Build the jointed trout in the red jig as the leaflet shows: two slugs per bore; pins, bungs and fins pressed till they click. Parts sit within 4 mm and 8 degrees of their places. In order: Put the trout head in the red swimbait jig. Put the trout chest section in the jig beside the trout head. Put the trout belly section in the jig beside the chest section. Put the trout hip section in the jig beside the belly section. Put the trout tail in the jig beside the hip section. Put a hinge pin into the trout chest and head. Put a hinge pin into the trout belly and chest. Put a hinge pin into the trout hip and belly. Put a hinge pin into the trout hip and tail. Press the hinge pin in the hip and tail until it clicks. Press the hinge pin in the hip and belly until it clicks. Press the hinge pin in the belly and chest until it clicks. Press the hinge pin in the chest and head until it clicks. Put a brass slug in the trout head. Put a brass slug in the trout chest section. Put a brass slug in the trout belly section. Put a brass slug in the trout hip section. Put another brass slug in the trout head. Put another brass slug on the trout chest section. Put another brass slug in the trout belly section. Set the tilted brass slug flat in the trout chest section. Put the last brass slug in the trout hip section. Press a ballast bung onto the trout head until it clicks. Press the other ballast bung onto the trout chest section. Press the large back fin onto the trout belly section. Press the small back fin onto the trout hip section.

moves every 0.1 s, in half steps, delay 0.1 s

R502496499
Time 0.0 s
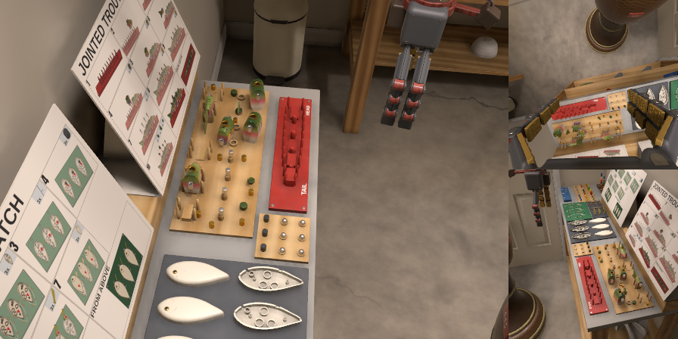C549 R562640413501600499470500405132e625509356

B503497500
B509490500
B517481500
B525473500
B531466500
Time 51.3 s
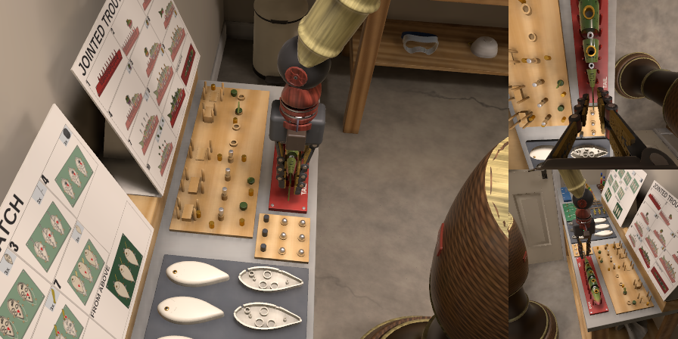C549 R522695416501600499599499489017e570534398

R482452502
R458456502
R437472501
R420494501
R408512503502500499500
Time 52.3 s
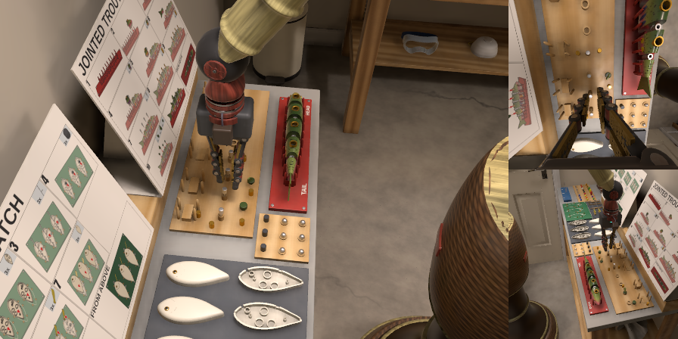C549 R492694417502600500599498489017e556542397

R498506501
R503502501
hold
hold
hold
R503504501
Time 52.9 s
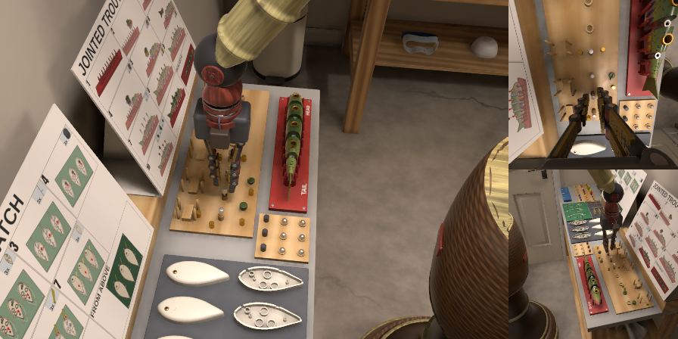C549 R491695417501600500599499489017e554544397

R503510501
R504514501
R503514501501500502500
R503510501
R503504501
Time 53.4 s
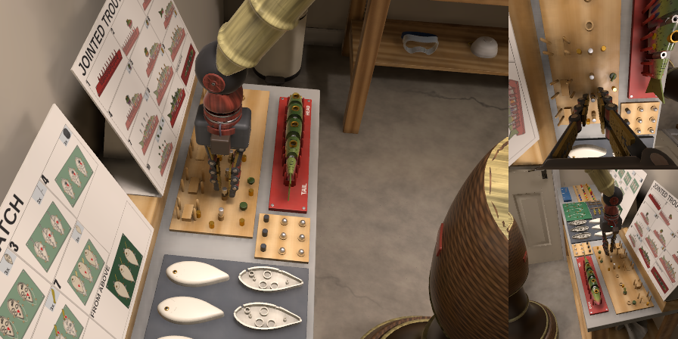C549 R491700417501600500599499489017e553547398

hold
hold
hold
R503496501500500500483
hold
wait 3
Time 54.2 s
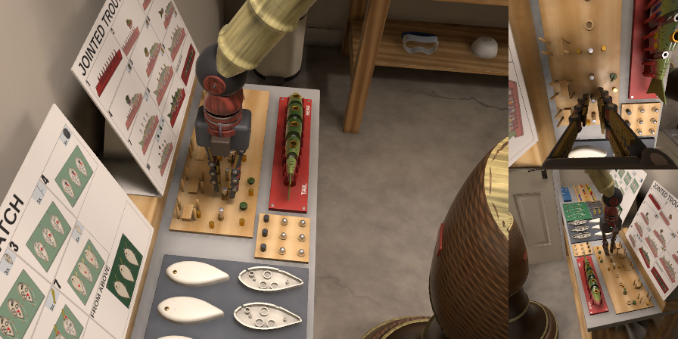C549 R491700417501600500599499489013e553547398

hold
hold
hold
hold
hold
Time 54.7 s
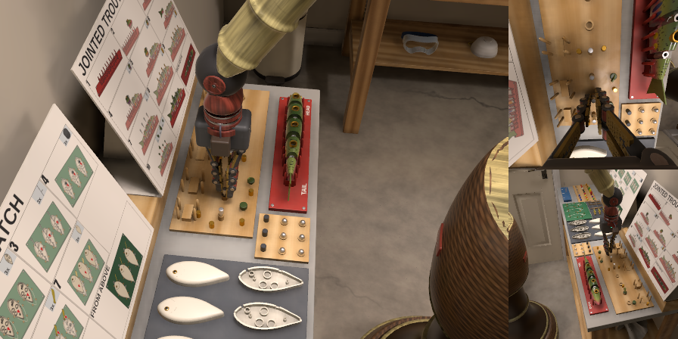C549 R491700417501600500599499489008e553547398

R503488501
R503474503
R511458513
R523444530
R537442551
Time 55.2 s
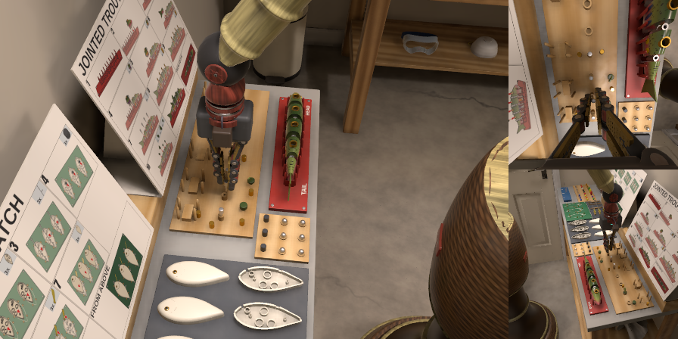C549 R492694418501600500599499489008e555544398

R551450573497500499500
R560462587
R565468594
R566472596
R568476595499500498500
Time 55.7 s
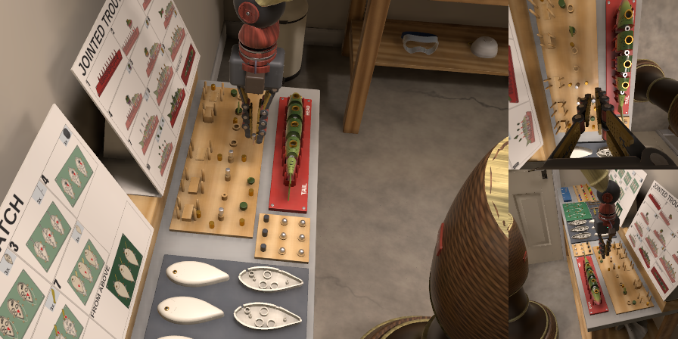C549 R508682442500600498599500489008e570534409

R569478594
R568480597
R563490588
R554504574501500497500
R538514554
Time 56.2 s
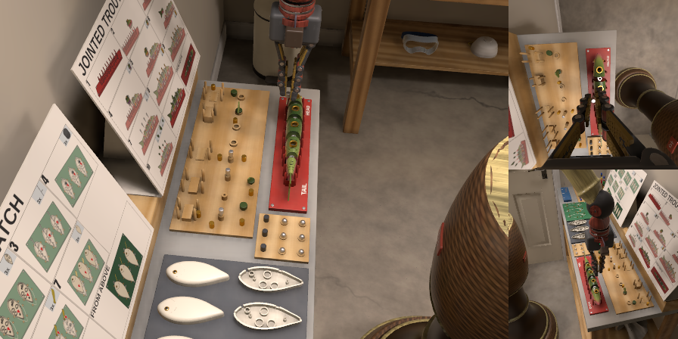C549 R526679466501600497599499489008e579533420

R521522531
R510520511
R504512501
hold
hold
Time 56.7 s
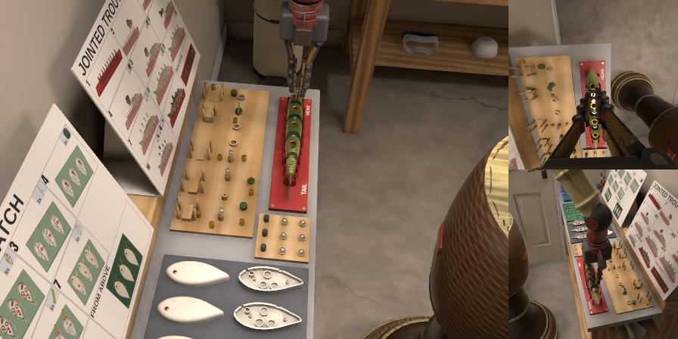C549 R529684471501600497599498489008e579536424

hold
hold
R501498497
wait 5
R501496496
hold
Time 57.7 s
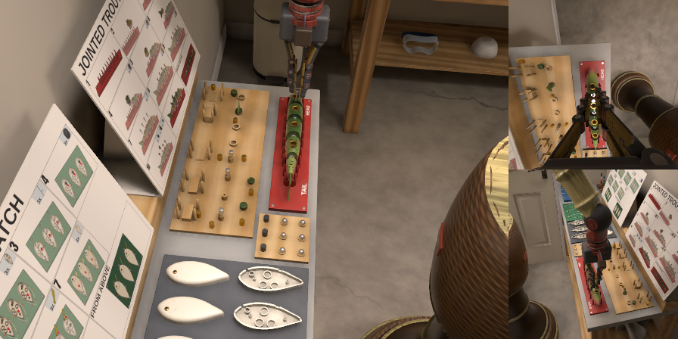C549 R529684471501600497599498489008e579536424

hold
hold
R501502496
R501506496
R501512496
R501516496
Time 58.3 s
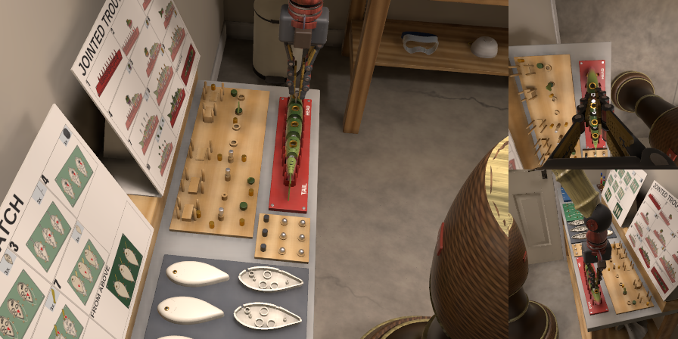C549 R529685470501600497599498489008e578536424

R501516496
R501514496
R499510498
R499508498
hold
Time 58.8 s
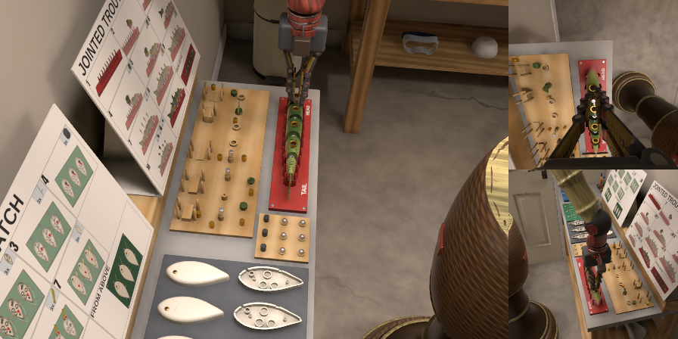C549 R528689470502600497599498489008e576539426

hold
hold
R501498497501500502510
R501498497501500502509e489500510
Re490500508
R501500497500500500500
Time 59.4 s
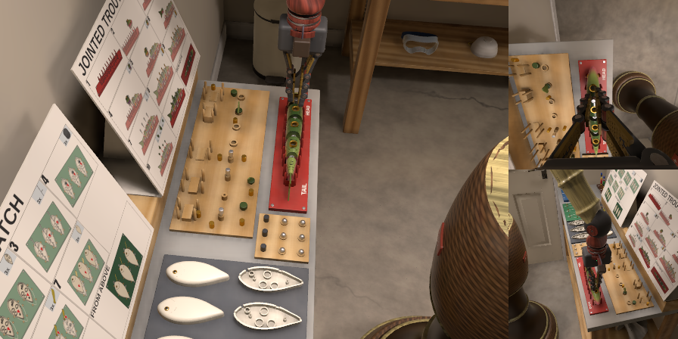C549 R528689470501600497599499489010e576538426

R503500497
hold
R501488496
R497474492
R484464484
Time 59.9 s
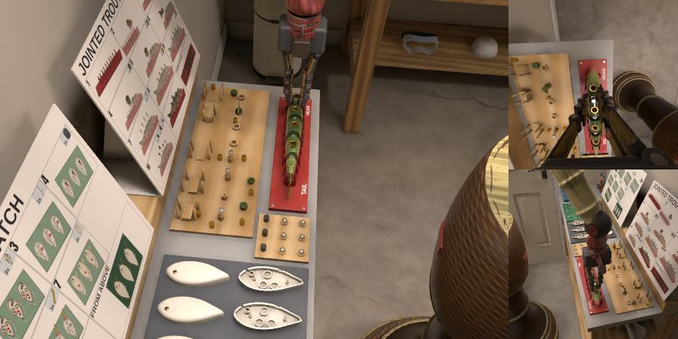C549 R528689470501600497599498489017e576537425

R466464470
R445478452
R426500435502500499500
R416516426
R414524424501500502500
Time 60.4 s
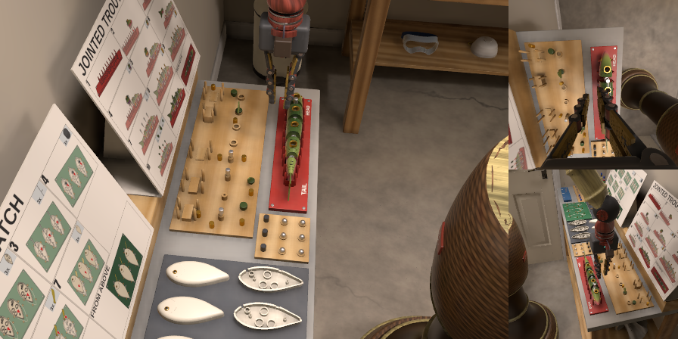C549 R514685458502600499599498489017e568538417

R422528430
R432530439501500504500
R447526453
R468524469
R484516484
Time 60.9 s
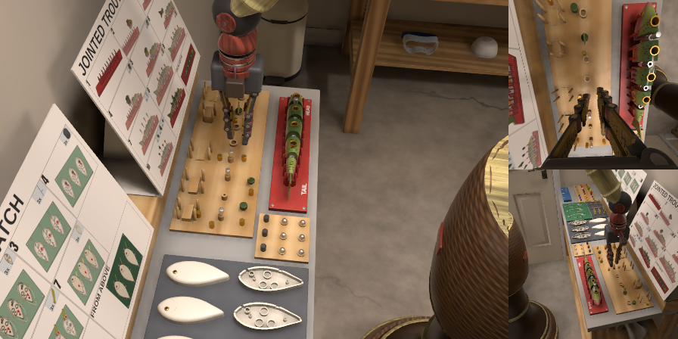C549 R496692443502600500599498489017e558544411

R496508495
R500502500
R503500501
R503498501500500500500
hold
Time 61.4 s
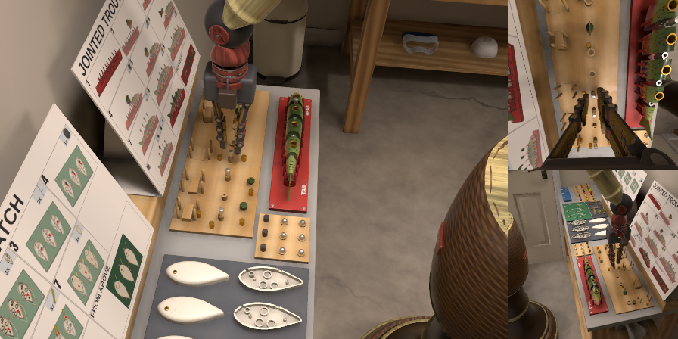C549 R493695441501600500599499489017e556547411

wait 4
R503496501
hold
hold
hold
R504504501
R504510501
R504514499
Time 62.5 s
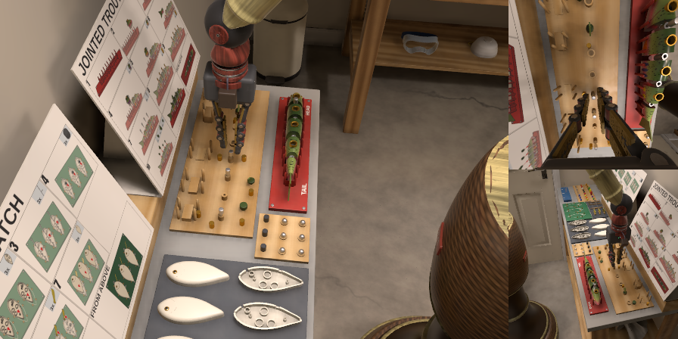C549 R494696441501600500599499489017e555547411

R502514499
R502510499
R502504499
hold
hold
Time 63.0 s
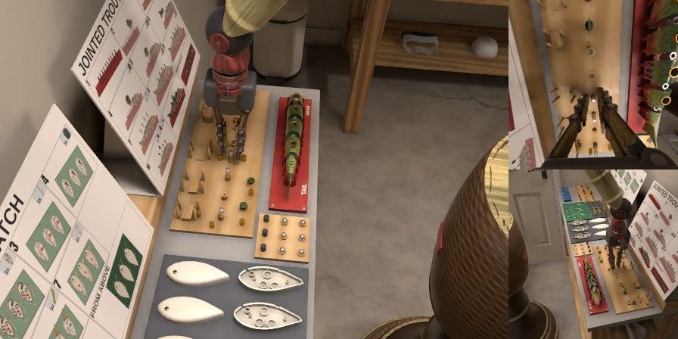C549 R494700441501600500599499489017e554549412

hold
R502498499500500500483
hold
hold
hold
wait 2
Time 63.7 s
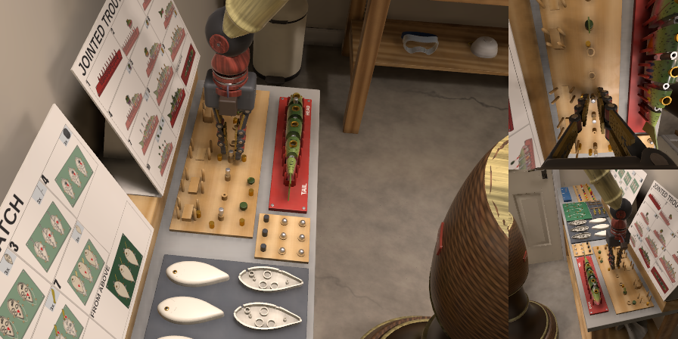C549 R494700441501600500599499489011e554549412

hold
hold
hold
hold
R504488501
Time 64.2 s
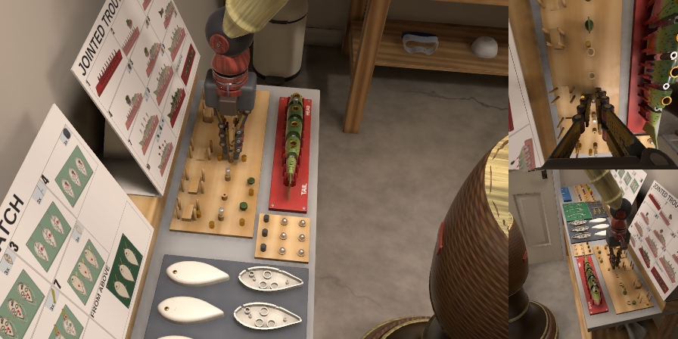C549 R494700441501600500599499489008e554549412

R504474501
R513456506
R528438513
R549432523497500499500
R568436535
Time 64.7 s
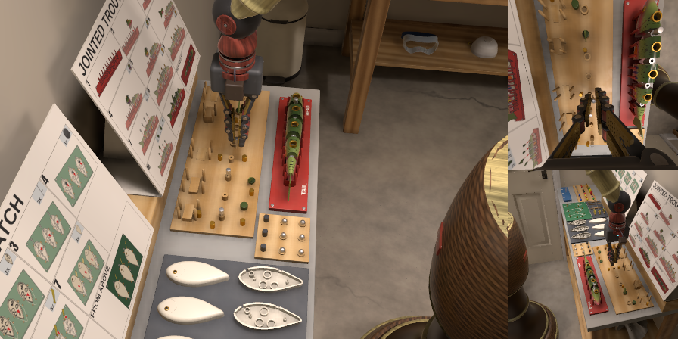C549 R499688444501600499599499489008e562540411

R584446545497500499500
R592456550497500499500
R591474546497500499500
R580492540
R559506530499500498500
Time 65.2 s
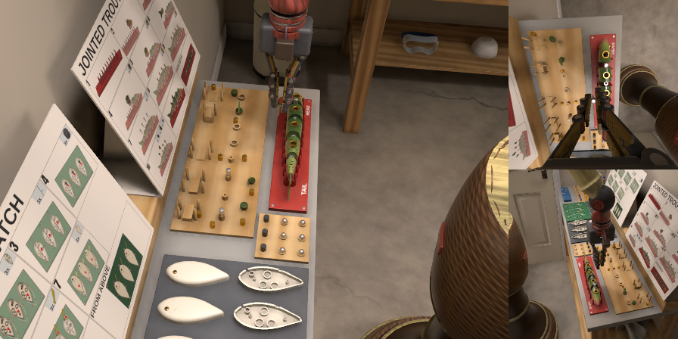C549 R520679455500600497599500489008e575531414

R536516519
R520516508
R509510501
hold
hold
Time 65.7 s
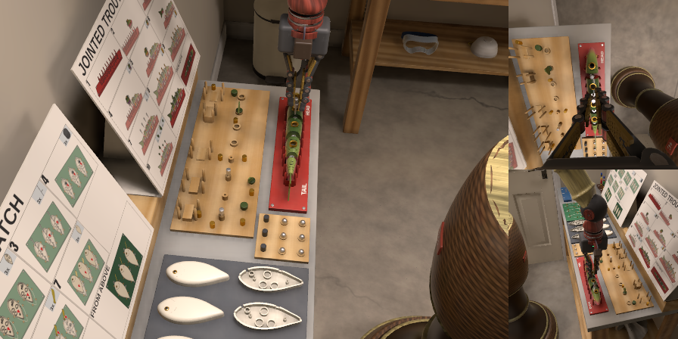C549 R527683459501600496599499489008e578532418

hold
R501498497
hold
hold
hold
hold
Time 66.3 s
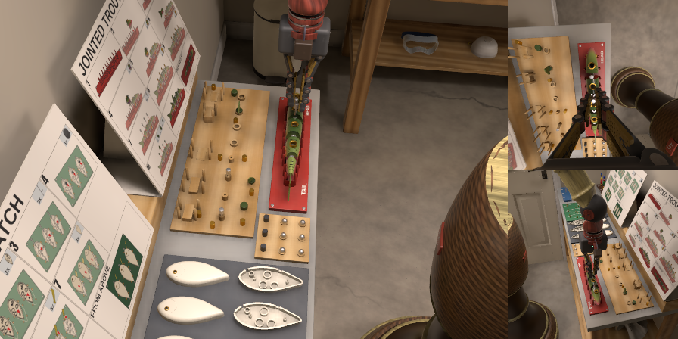C549 R527683459501600497599499489008e578532418

hold
R501496497
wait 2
R501502496
R502508495
R505514496
R503516497
R503516497
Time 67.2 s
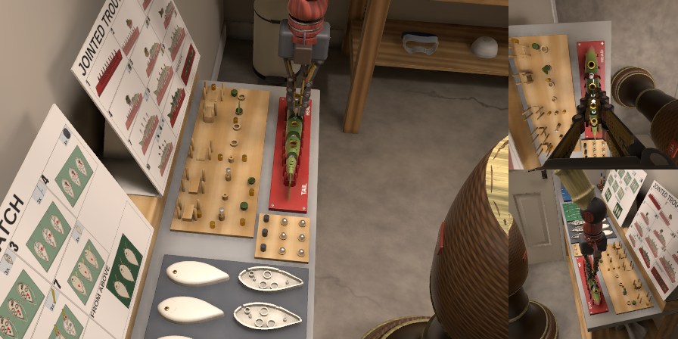C549 R528686458501600496599499489008e577533419

R501512497
R501510497
hold
R502502499
hold
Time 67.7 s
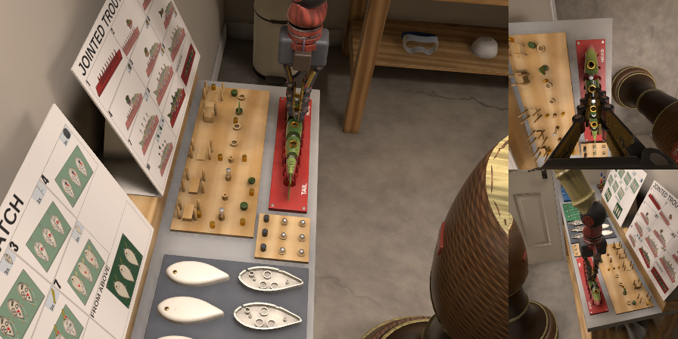C549 R528688458501600496599499489008e576535420

hold
R501500497500500500510
R501500497500500500509
hold
hold
hold
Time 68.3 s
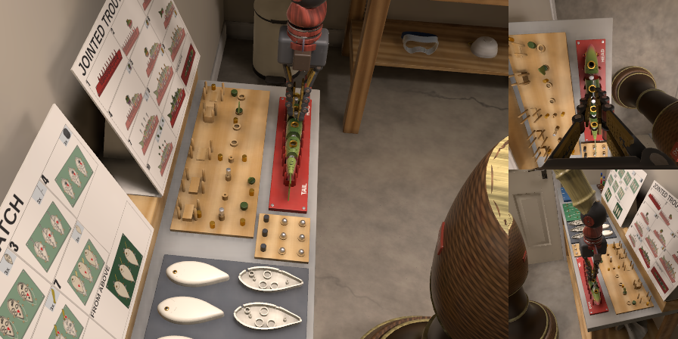C549 R527688458501600496599499489010e576535420

hold
R504494499
R501484497
R497472492
R483464481
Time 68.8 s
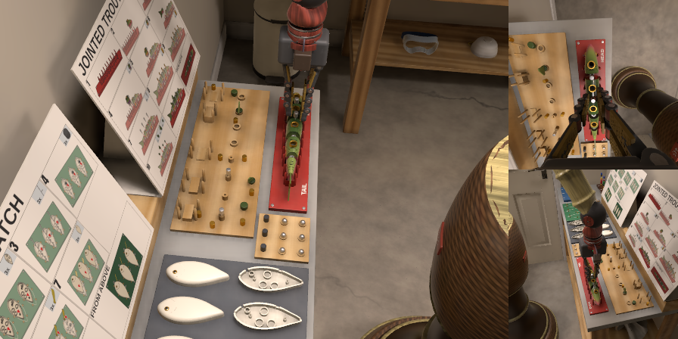C549 R527687458501600496599499488017e577534419

R465466468
R448482450502500499500
R435502436
R428516428
R426522429501500502500
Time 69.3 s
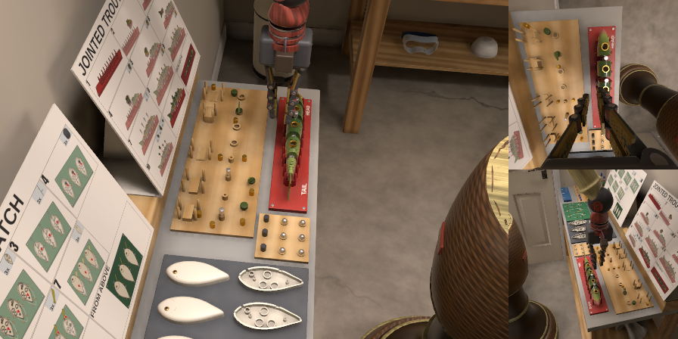C549 R514683446502600498599498488017e570534411

R428526430503500501500
R430526434
R439526441
R452526453
R470522470
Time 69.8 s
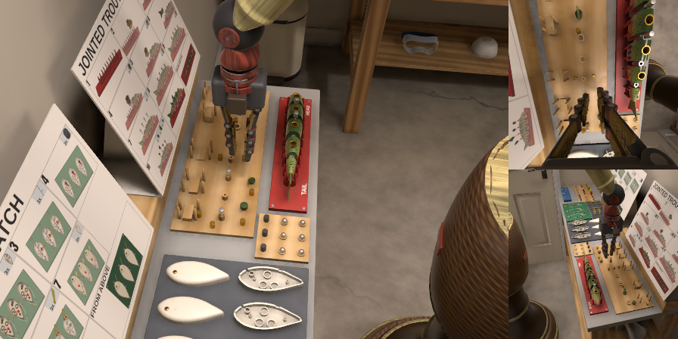C549 R495691429502600499599498488017e557542403

R486516486
R497510497
R500504500501500502500
hold
hold
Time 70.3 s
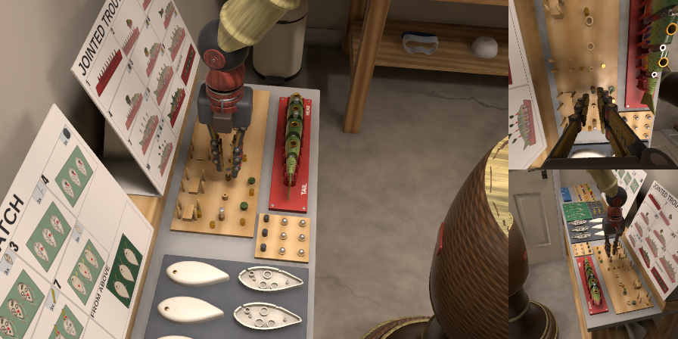C549 R492695426502600500599498488017e554545402

hold
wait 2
R503498503
hold
hold
R503496501
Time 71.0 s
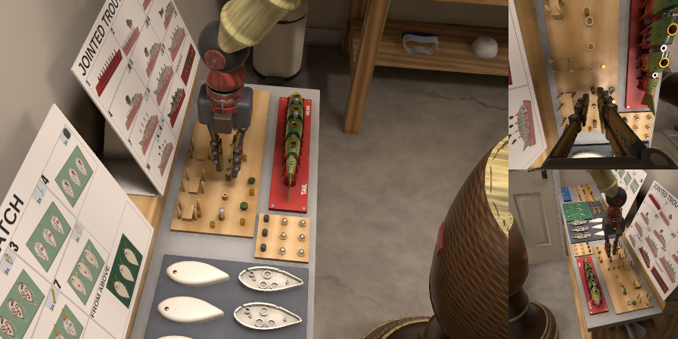C549 R492695426501600500599499488017e554545402

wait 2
R504502501
R504510501
R503516501
R502516499
R502510499
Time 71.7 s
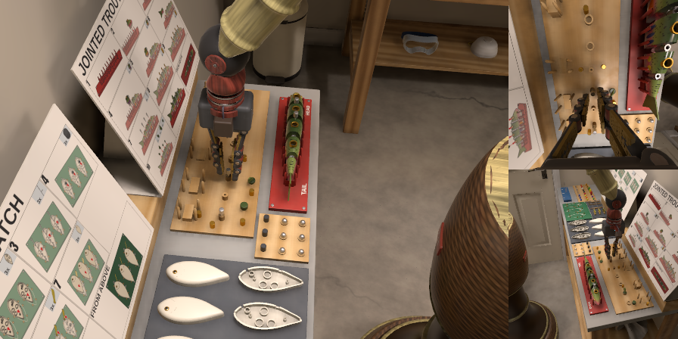C549 R492699426502600500599498488017e553547403

R503502501
R503498501
hold
hold
R503496501500500500483
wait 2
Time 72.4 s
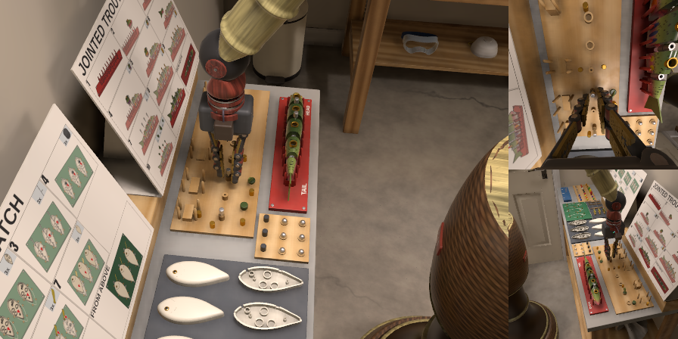C549 R492700426502600500599498488017e553547403

hold
hold
hold
hold
hold
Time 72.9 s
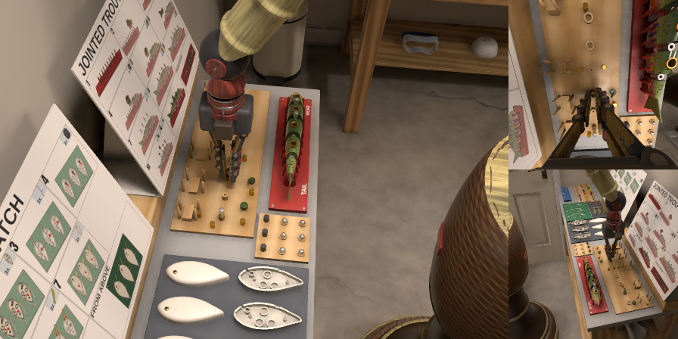C549 R492700426502600500599498488008e553547403

R502490499
R503476501
R513458506
R528440513498500501500
R551436524
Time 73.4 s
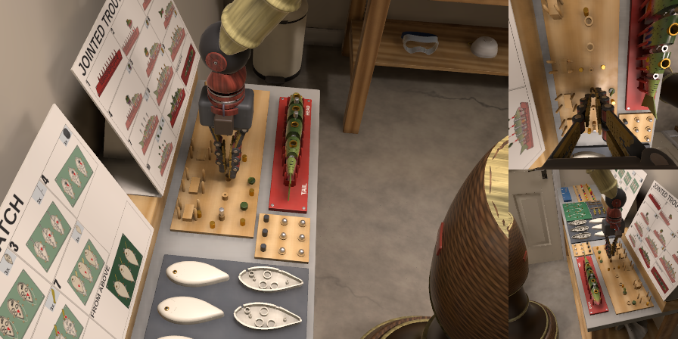C549 R494694427501600500599499489008e558541403

R570440537
R586452546
R594460549497500499500
R591476548
R580492541
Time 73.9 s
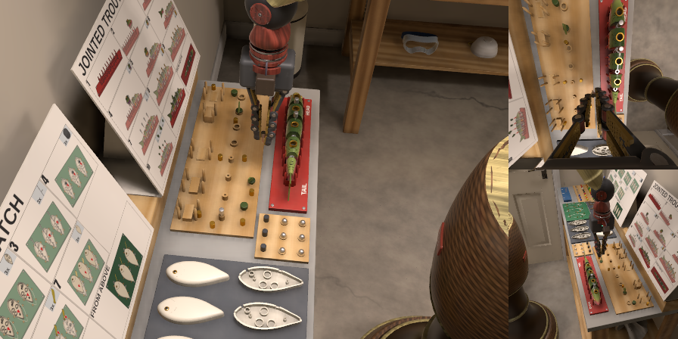C549 R514680437500600498599500488008e575529407

R559506530
R536516517
R518516509
R509510501
R504502499
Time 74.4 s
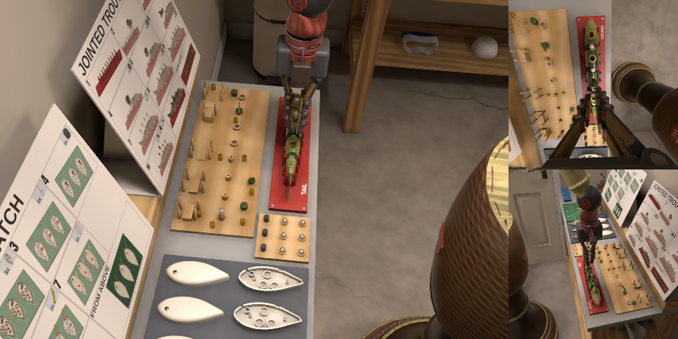C549 R525683443501600497599499488008e578529410

R504498499500500500500
hold
hold
hold
hold
hold
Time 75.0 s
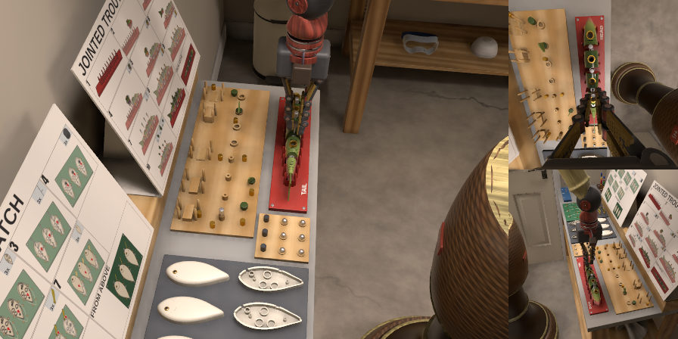C549 R526683443501600497599499488008e577530410

hold
R501498497
hold
hold
R501496497
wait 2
R502502499
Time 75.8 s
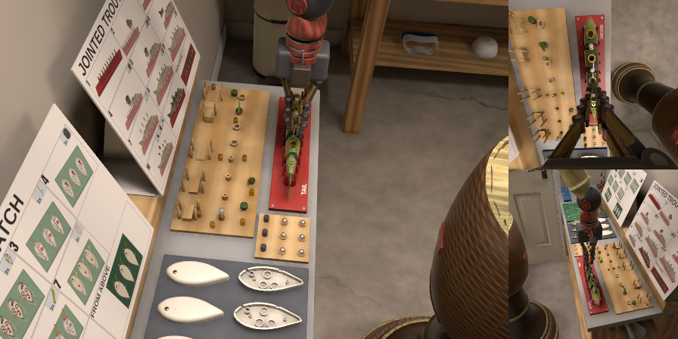C549 R525684443501600498599499488008e577530410

R502508499
R500514500
R500518500
R501516497
R501514497
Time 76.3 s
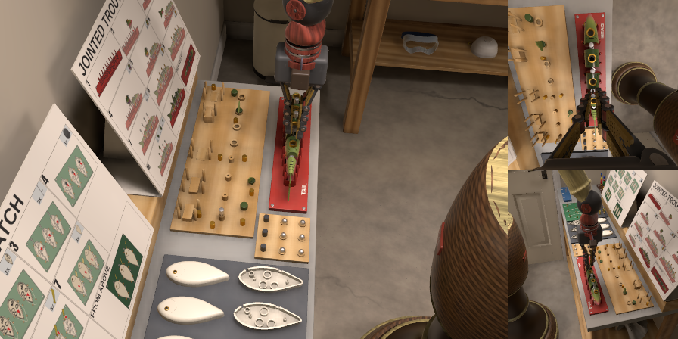C549 R525687443501600497599499488008e575532411

R502510499
R502506499
R502502499
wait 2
R502502499500500500510
R502502499500500500509
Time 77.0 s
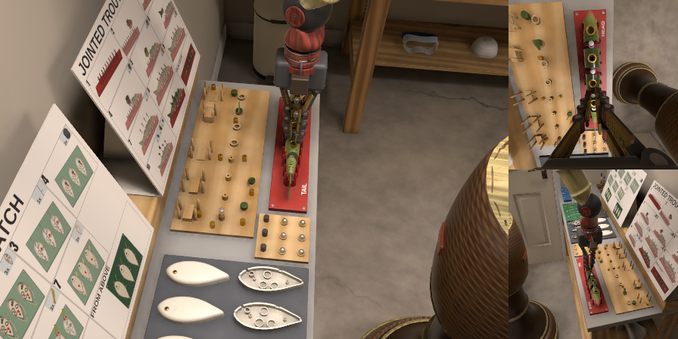C549 R525689443501600498599499488008e574533412

hold
hold
hold
hold
R503492497
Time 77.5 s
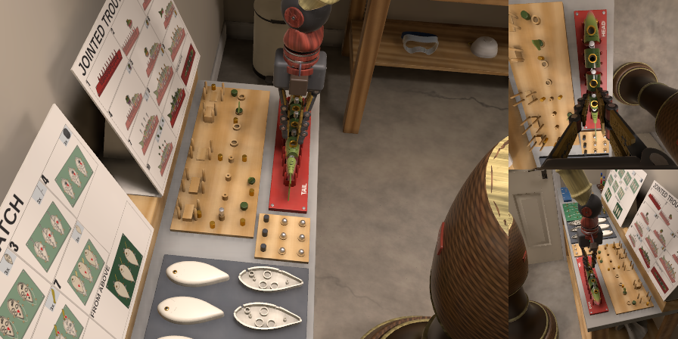C549 R525690443501600498599499488017e574533412

R500478494
R488468483
R473464465
R455476446
R439494428
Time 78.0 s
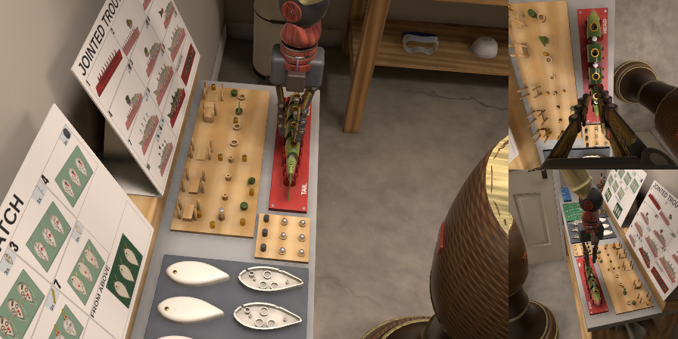C549 R521684438501600498599499488017e574530406

R432510416500500500500
R431518414
R432520416501500502500
R432520416
R436520421
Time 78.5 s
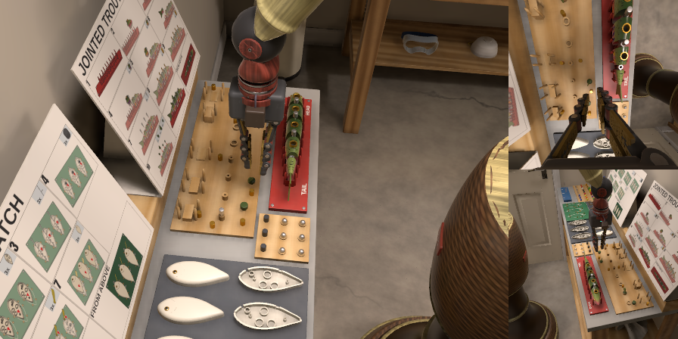C549 R501688416502600499599498488017e561536395

R444522431
R459522449
R475520471501500502500
R489514487
R498508494
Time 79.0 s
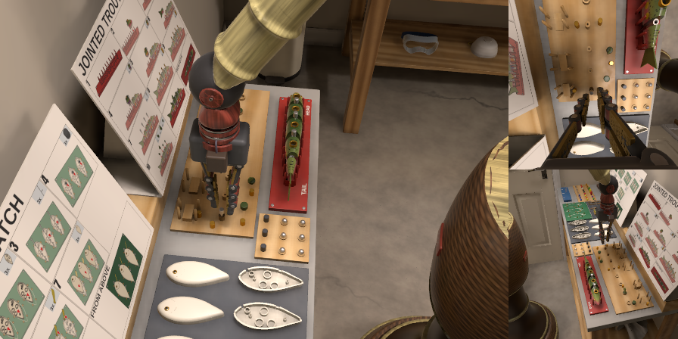C549 R489694401502600500599498488017e553543389

hold
hold
hold
R503498501
hold
hold
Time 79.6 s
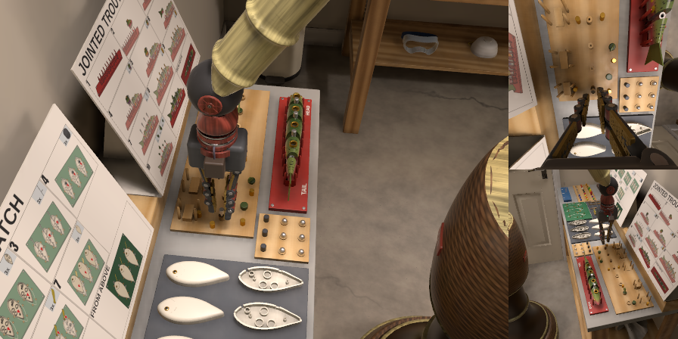C549 R489695401501600500599499488017e553543389

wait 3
R503496503
hold
R503496503
hold
hold
R503504501
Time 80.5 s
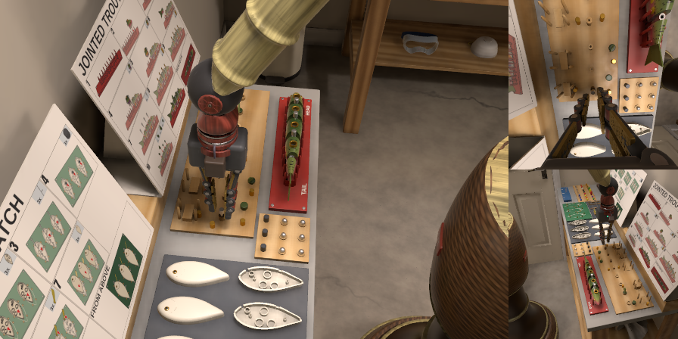C549 R489695401501600500599499488017e553543389

R503510501
R503514501498498501500
R502514499
R504510501500500500500
R503504501
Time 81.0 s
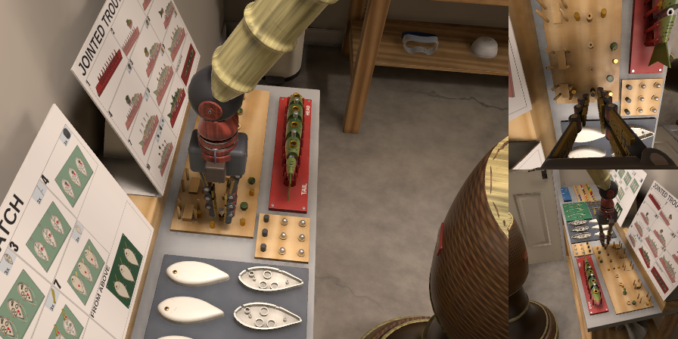C549 R489699401501600499599499489017e551546389

hold
hold
hold
R503496501500500500483
hold
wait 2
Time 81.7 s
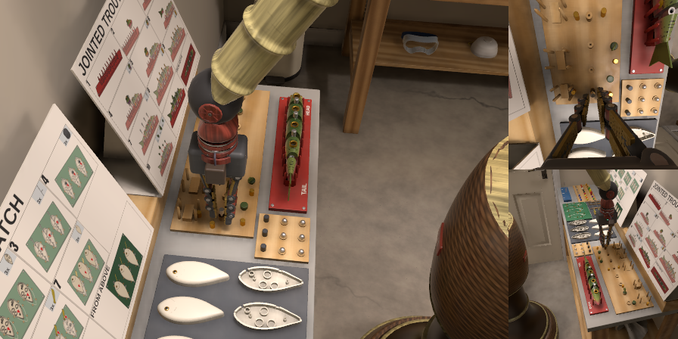C549 R489700401501600500599499489011e551546389

hold
hold
hold
hold
R503490501
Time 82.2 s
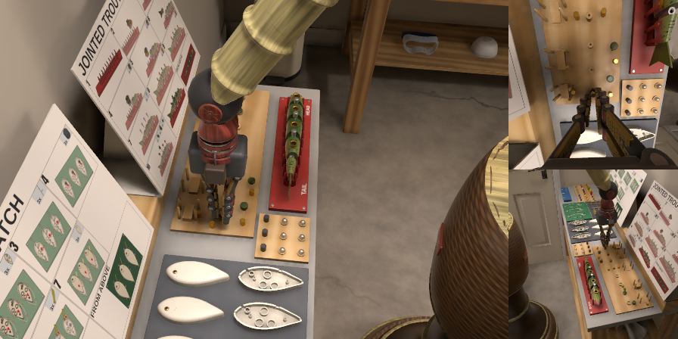C549 R489700401501600500599499489008e551546389

R503476501
R512460509498502501500
R524446519498504501500
R542444534498508501500
R559450551499512498500
